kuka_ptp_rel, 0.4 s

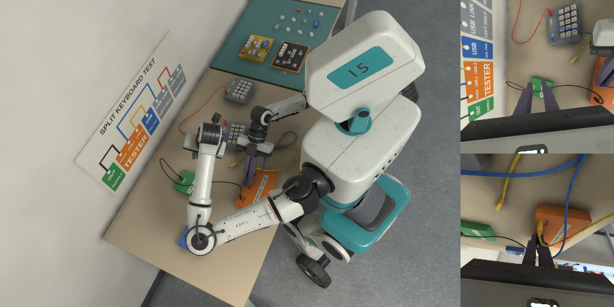R joints 53 -6 -66 92 -108 75 151, 291 251 848, -26 65 -72, -93 -38 0, 7. L joints 70 68 -43 126 -103 107 -7, 438 331 971, 40 9 -91, -75 -54 -38, 24. Torso joints 272. Base. Camera -163 544 2017, 43 -25 -87, -69 -71 -14

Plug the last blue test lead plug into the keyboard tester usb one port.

R: PTP_REL {A1 0.50, A2 -0.01, A3 1.22, A4 1.45, A5 0.72, A6 0.07, A7 0.58}
R: GRIP(0.0)
L: PTP_REL {A1 0.19, A2 -0.11, A3 0.04, A4 0.21, A5 0.09, A6 0.26, A7 0.25}
